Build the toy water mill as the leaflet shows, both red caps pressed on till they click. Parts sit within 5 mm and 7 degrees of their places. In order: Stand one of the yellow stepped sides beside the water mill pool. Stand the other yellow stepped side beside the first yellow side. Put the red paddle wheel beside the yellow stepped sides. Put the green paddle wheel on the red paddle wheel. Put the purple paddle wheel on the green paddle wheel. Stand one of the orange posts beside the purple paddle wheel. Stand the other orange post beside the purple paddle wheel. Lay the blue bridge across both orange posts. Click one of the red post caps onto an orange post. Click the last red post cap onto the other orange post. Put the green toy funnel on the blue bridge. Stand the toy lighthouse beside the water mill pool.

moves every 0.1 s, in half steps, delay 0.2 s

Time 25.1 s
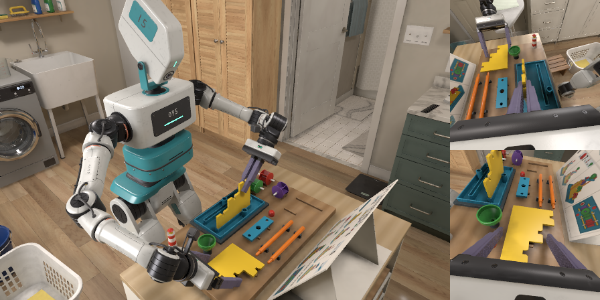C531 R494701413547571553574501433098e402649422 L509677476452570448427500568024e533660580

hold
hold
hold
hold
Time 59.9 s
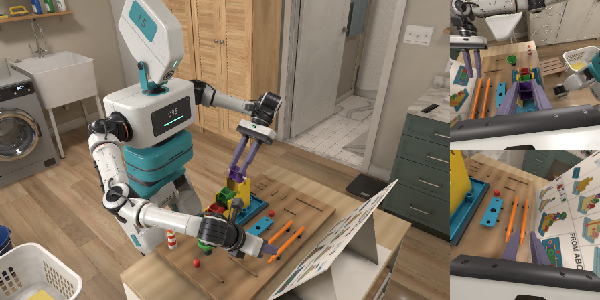C531 R529688422558569543573481434027e425648429 L505661483453571448426500567035e536651583

L500514500500502500500
L500514500
L500514500500500500500
L500514500
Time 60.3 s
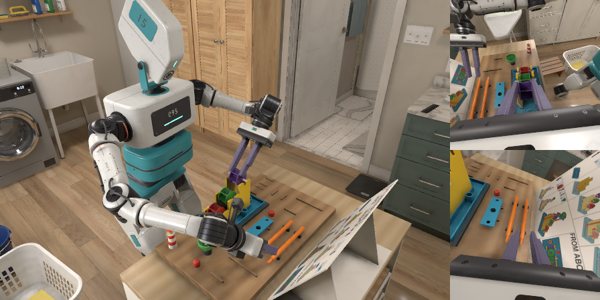C531 R529688422558569543573481434027e425648429 L505664483452571448427500568035e535653583

L500514500
L500512500
L500508500
hold
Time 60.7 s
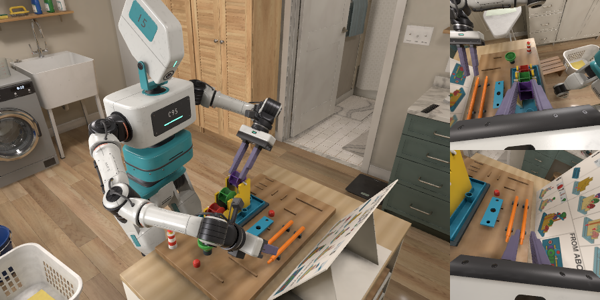C531 R529688422558569543573481434027e425648429 L505667483452571448426500568035e535654584

hold
hold
R502506501 L502500501500500500513
R504512501
R508524507 L502496501
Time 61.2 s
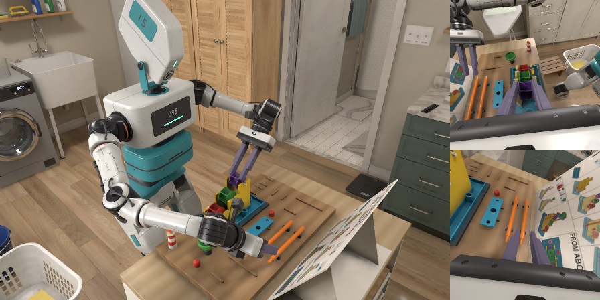C531 R529689422558569543573481434027e425648429 L505667483452571448426500568035e535655584

R512532508501500498500 L503488503
R513538511 L509476510
R511536510 L519470519
R511528506 L533472537
